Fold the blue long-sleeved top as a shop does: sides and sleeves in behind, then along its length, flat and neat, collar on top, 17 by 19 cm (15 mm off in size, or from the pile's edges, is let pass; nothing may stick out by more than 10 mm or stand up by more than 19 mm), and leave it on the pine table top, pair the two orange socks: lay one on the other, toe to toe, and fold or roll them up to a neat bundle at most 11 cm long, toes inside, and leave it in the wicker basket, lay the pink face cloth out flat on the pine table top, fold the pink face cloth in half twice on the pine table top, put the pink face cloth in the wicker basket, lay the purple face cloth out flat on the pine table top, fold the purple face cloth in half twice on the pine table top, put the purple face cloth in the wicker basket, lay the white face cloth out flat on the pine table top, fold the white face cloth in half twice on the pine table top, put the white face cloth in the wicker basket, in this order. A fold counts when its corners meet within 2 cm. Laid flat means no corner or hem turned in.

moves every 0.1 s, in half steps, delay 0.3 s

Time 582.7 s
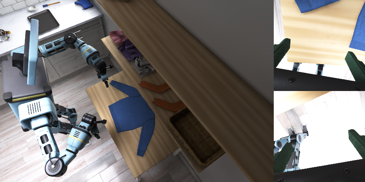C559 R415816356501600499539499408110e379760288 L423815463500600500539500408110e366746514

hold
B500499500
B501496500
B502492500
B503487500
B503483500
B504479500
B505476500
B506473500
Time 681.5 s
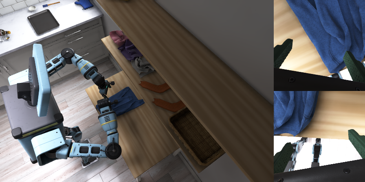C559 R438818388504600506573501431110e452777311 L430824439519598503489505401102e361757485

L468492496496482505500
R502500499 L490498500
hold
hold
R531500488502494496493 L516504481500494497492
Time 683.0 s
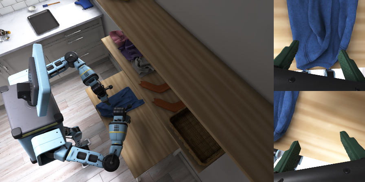C559 R468821377509599514587499451074e451774295 L432826422522597505531498405072e369759477

R569522507512478489495 L543526471500488490489
R569526509510480490500 L546528471499488491500
R568528515510480490496 L546528474497488490489
R567530518510478490500 L545532477499488488500
R560530518510480490500 L543532478500488490500e519518454
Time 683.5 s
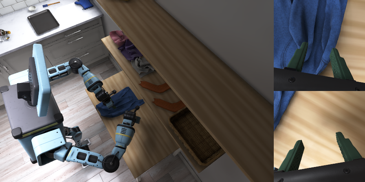C559 R487826379513596525595495469064e451774293 L444833413530595508543494410045e376764467

R537518513507488492500 L527518486
R514506505 L509504496500498497500
R500500503
hold
hold
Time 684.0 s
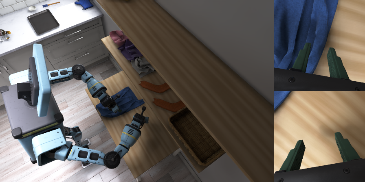C559 R502832382515593534598490484060e451778299 L454840408536593511550490414034e381770456

L502500499
L510508500503502500497
L527524500508504504500
L532536499511506505500
L523536498512506503500
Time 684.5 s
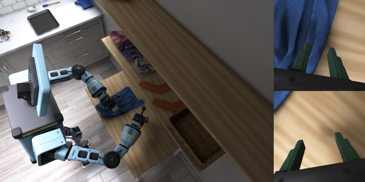C559 R502832382515593534598490483060e451778299 L454840408536593511550491414034e381770456

L513532501508506501500
L503530500
L501530502
L500528500500500500500
L500520500
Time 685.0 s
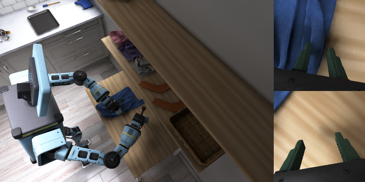C559 R502832382515593534598490483060e451778299 L460849408534593517546500411031e384774446

hold
L500502500500500500497
L500500500500500500508
hold
hold
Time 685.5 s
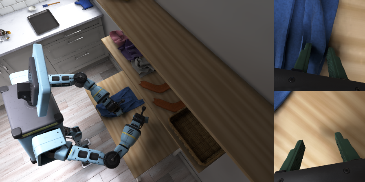C559 R501832382515593534598490483060e451778299 L460854408534593517546500411031e383778444

L500500500
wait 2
L500500500500500500494
L498500501500500500490
L500500503500500500490
L500502503500500500492
L498502501
L498500501500500500497
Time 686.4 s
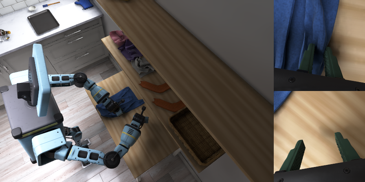C559 R501832382515593534598490483060e451778299 L460854408534593517546500411019e383778444

L498500501
L498500501500500500495
hold
L500500503
hold
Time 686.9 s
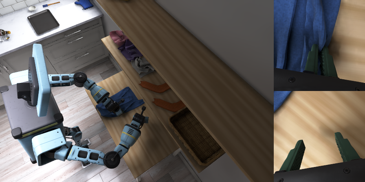C559 R501832382515593534598490483060e451778299 L460854409534593517546500411007e383778444

hold
hold
L498490497500504500500
L494478495500510500500e502480513
L494472495500512500500e502476516
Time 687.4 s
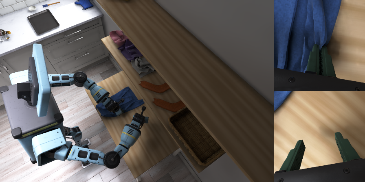C559 R501832382515593534598490483060e451778299 L459854409534593517546500411003e383778445

L496472495500512500500e502480516
L494474492500512503500
L495476494500512503500
L498484497500508500500
hold
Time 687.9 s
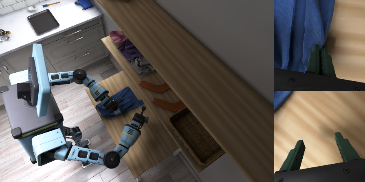C559 R501832382515593534598490483060e451778299 L458848408535593514538500407003e383774448

hold
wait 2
L500500483500512497500
L498500467501526494500
L499500461501532494500
L499500461501530494500
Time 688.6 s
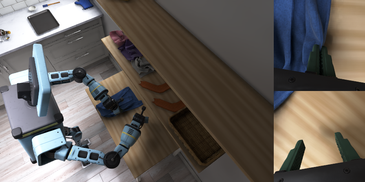C559 R501832382515593534598490483060e451778299 L457845407535593512533500406003e383772450

L499500461501530494500
L498500464501528494500
L498500477500518497500
hold
hold
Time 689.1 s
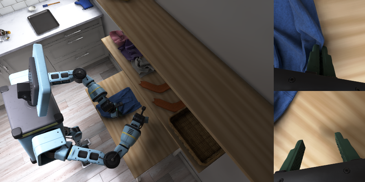C559 R501832382515593534598490483060e451778299 L457845397543590503507500400003e383772450

hold
R496502501499486498503
R492504503498472497505
R492504503498466497500
R491504501498466497503
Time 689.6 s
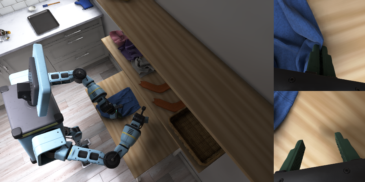C559 R501832382515593534598490485060e451778299 L457845394544590500499500400003e383772449

R491504501498466497500
R491506501496466495503
R491506501496468495500
R491504501498468497503
R493504500498466497500
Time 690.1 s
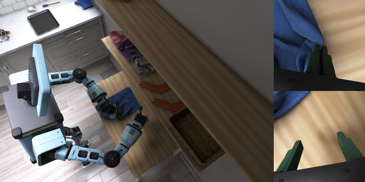C559 R499833383507593535598487517072e451778301 L457845394544590500499500400003e383772449

R493504500496466495503e503492510
R491504501496468495500
R491504501498468497500
R490510500496466498500
R493506500498468497500
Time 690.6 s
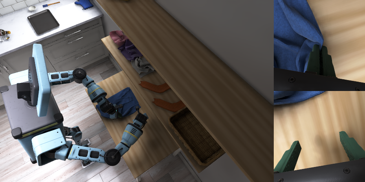C559 R497835383499594533587484547077e451778303 L457845394544590500499500400003e383772449

R496502501499482498500
R500500500499494498503
hold
R500500500
hold
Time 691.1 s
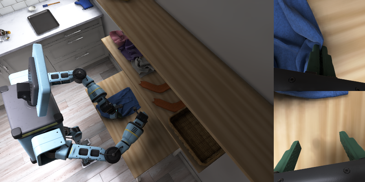C559 R495836383493595530572483567077e452778306 L457845394544590500499500400003e383772449

hold
L504516505
L509532509e501512494
L509534509
L508526507
L505516504
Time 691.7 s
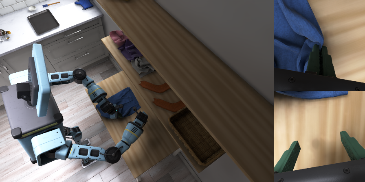C559 R495836383494595530572483568080e452778306 L458848395544590500499500400003e383773449

L502512503500500500511
hold
hold
hold
hold
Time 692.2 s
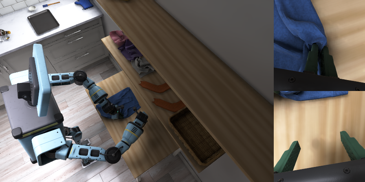C559 R495836383494595530572483568080e452778306 L459853397544590500499500400014e383776447

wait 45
L500500500500500500514
hold
hold
hold
L500498500500500500508
L498486501500496503500
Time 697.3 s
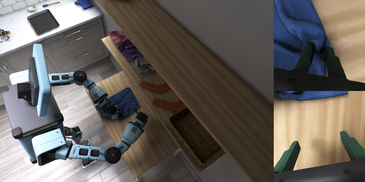C559 R495836383494595530572483568080e452778306 L459853397544590500499500400028e383776447

L496470501500492507508
L490456500500492510500
L487450499500490510513
L481452501498486514500e505466504
L471456501497484520513
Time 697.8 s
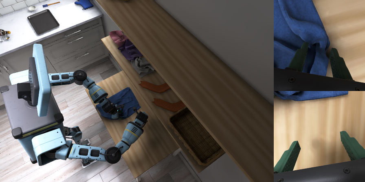C559 R495836383494595530572483568080e452778306 L459851397542591501502500400043e383775447

L461460501497482522500
L457466502497484522500
L472478503499490513500
L491492501501496504500
hold
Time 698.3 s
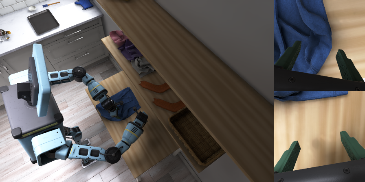C559 R495836383494595530572483568080e452778306 L452837397527596504516499401070e384767449

hold
hold
L503520483501508494487
L505538469502514489474
L504542465502516486500
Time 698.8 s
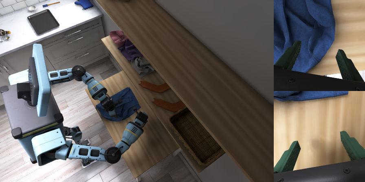C559 R495836383494595530572483568080e452778306 L448835397521598504520500402070e384765450

L505538469501516484476
L505536476499516486500
L503534483501516487500e499514496
L503532490500510490500e499510496
L503530498501504494500
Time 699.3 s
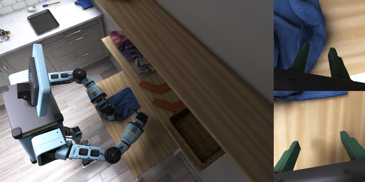C559 R495836383494595530572483568080e452778306 L449843390531595503509500400031e384770447

L500528500
L497526500500500500497
L500522500500500500497
L501520502
L500514500
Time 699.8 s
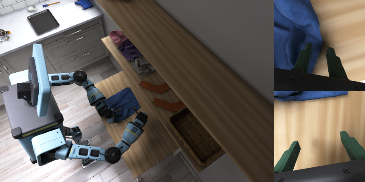C559 R495836383494595530572483568080e452778306 L450852388538593501501500400031e384775445

L500504500
hold
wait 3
L500502503500500500495
L500502503500500500489
L500502503
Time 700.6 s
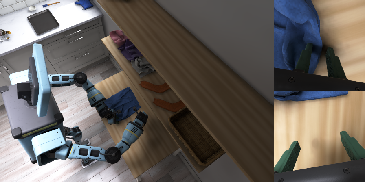C559 R495836383494595530572483568080e452778306 L450856388538593501501500400028e383777444

L500502503500500500495
L501502504
L500502503498500501496
L501502504
L500504503500500500495
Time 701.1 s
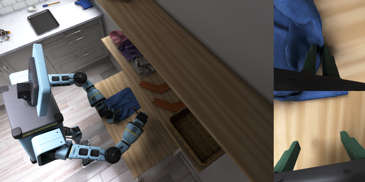C559 R495836383494595530572483568080e452778306 L450856389538593501501500400012e383777445

L500504503
L500504503
hold
L500504503
hold
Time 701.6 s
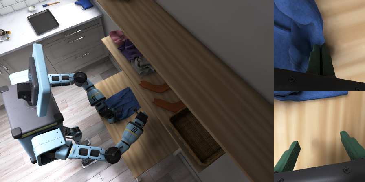C559 R495836383494595530572483568080e452778306 L450856390538593500501500400002e383777445

hold
L500484497500508497500
L499468491501514494500
L499468486500518493500
L499478481499520491500
L497486475497524490500e500488510
L495494469497528490500e500492507
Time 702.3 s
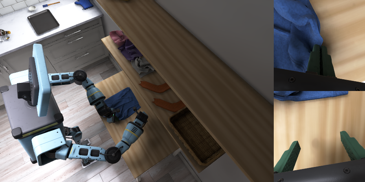C559 R495836384494595530572483568080e452778306 L450852389540592498494500400002e383775447

L495500469497530490500e498500507
L496504471495530489500e496504508
L496516474495528489500
L495528479496526491500
L496520488498516494500
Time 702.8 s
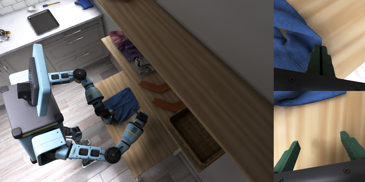C559 R495836383494595530572483568080e452778306 L449849381547587485469500405002e383773450

L499506496499506498500
hold
hold
hold
R500500510502514503495
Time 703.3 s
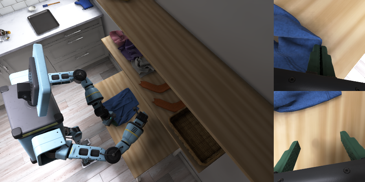C559 R495836383494595530572483568080e452778306 L448853378549584475455500411002e382776450

R499500523504530505490
R500502527504534505500
R498502528505534504495
R498502528505534504500
R498500528506534505495e501500509
R498500528505534506500
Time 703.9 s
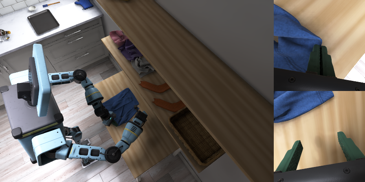C559 R495836387496594533581484556070e452779307 L448853377549584475455500411002e382776450

R500502530504534505495
R500504530505534504500
R498502531505534504496
R500502530504532505500
R499502533505532504495
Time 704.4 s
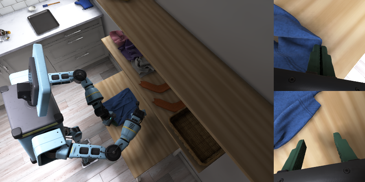C559 R495836395505593537596486523055e451780310 L448853377549584475455500410002e382776450

R499504533507534502500
R498506534508534504496
R498508534508534504500
R498512534510534503496
R497514537510532503500
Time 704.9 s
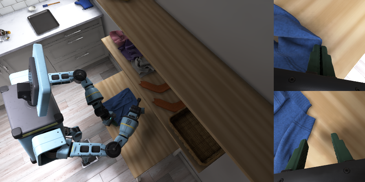C559 R494837404514591539599489490046e451782315 L448853378549584475455500410002e382776450

R498516538508532501496e494508529
R497518540508534501500
R497518540510534503496
R495520538510532503500
R496520535508530501500
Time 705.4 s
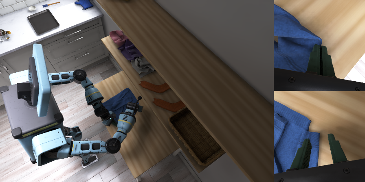C559 R494841414524588541591494459035e449786322 L448853377549584476455500410002e382776450

R497514522506520501500
hold
hold
R500500500
R501502502
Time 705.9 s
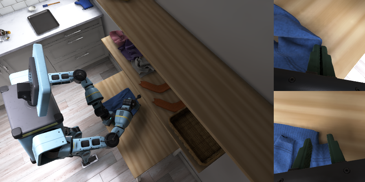C559 R493845424533586539576500435031e446790331 L448853378549584475455500410002e382776450

R501510512500508500500
R501520519498516501497
R500526520498516501500
R502524516500516500500
R501522509500514500500
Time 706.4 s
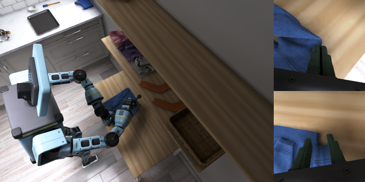C559 R493846425535585539574500433031e445790332 L448853377549584475455500410002e382776450

R501520504500512500500
R500520500
R498518501
R500516500
R500514500
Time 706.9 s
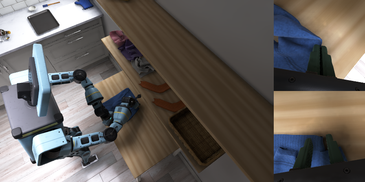C559 R493853428539586533564500423028e441792340 L448853377549584475455500410002e382776450

hold
hold
R500504500
hold
R500504500500500500494
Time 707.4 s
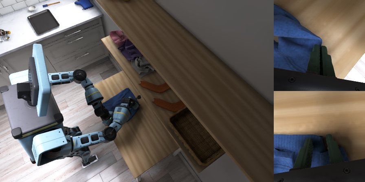C559 R493856428539586533564500423028e440794341 L448853377549584475455500410002e382776450

hold
R498504501499500498492
R498504501
R497504502498500501495
hold
R497504502500500500497
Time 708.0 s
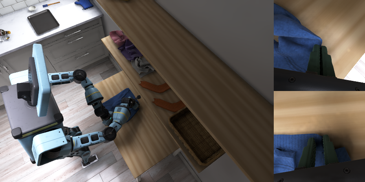C559 R493856429540585533564500423016e440794342 L448853377549584475455500410002e382776450

R496504505
R496504505498500501495
hold
R497504502
R497504502
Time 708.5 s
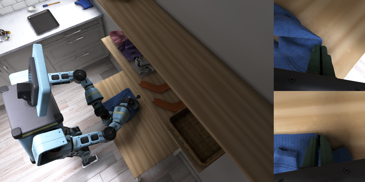C559 R492856429540585533564500423003e440794342 L448853377549584475455500411002e382776450

hold
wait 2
R504500502
R509496506
R510494507
R509490506 L500498500500498500500
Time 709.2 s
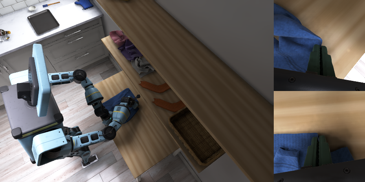C559 R492856430540586533564500423002e440794343 L448853377549584475455500410002e382776450

R505490504503502500500 L498494501496490501500
R501492502 L500488503493482500500
R498494501501500502500 L498482507490476500500
R500494503502500503500 L496474508488472501500
R500494503504502502500 L494470509487472502500
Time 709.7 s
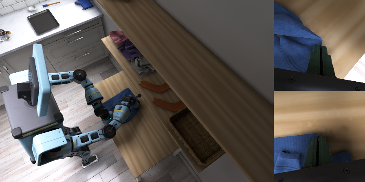C559 R494854431539586533563501423002e440792345 L448852378550583476458499409002e381777451

R497496502 L493470510487472502500
R497496502501502502500 L491474514488472501500e491502519
R498496504501502502500 L490478517490472503500e492500516
R498494507501502502500 L490480520488472504500e490502517
R496496508501502502500 L487480522489472505500
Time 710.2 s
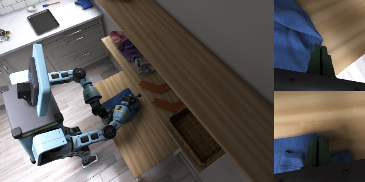C559 R494853432539586534563503422002e440792344 L446845380554582480483488402002e379779455

R493498508501502502500 L483484525489472505500
R493496508503502500500 L484486526489472505500
R496496508 L484492529489470505500
R496498508501502502500 L484494529489470505500
R496498508 L483498527489472505500
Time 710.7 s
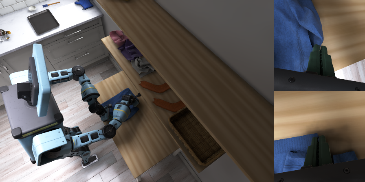C559 R493852433538586535561505421002e440792345 L443840386555582486510477403002e376779460

R496500508501502502500 L484498529489472505500e487506517
R496500508 L482498530491472504500
R494500509501502502500 L482498530491472504500
R494498509501502502500 L482500530490472507500
R494500509501502502500e501494504 L483502527490472507500
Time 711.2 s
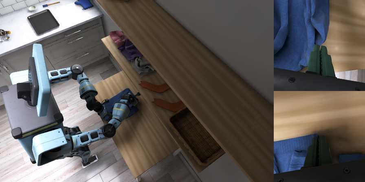C559 R491851435538586535560507420002e439792347 L438838394554584492537468413002e371782466

R496502508503502500500e501494504 L483506527489470505500
R495502506 L484512526489470505500
R495502506501502502500 L486514525491472504500
R496504505 L485518523492472506500
R498504507501502502500 L488518521491470504500e488514504
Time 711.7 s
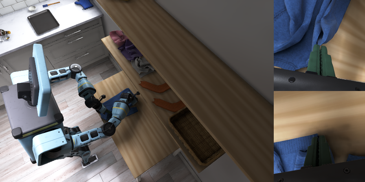C559 R490851438537586536558509419002e438791349 L433839402550587498561463430002e367786470

R498502507501502502500 L491518519489470505500
R498504504501502502500 L491520514490472507500
R498504501503502500500 L491520511492472506500
R498506501503502500500 L494522509492472506500
R500506503501502502500 L496522508492472506500
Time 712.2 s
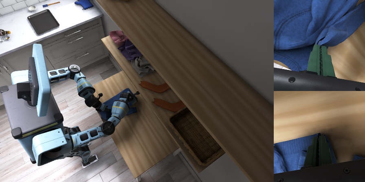C559 R489852440537586536557510418002e437791351 L430843408546589503579461453002e362791471

R498506504501502502500 L496526508491470504500
R498504501501502502500 L496524505491472504500e496516491
R498504501 L498516504495484504500
R500502500
hold
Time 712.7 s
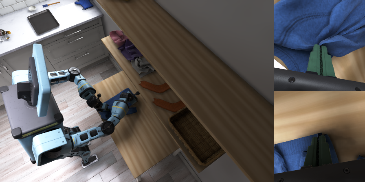C559 R489853440536586537555512417002e437791352 L428849411539592507591463480002e360797469

hold
R498500501500500500510 L500500500500500500510
R498500501500500500518 L500500500500500500518
R498500504
R498500504500500500503 L500500500500500500505
R498502504 L500498500
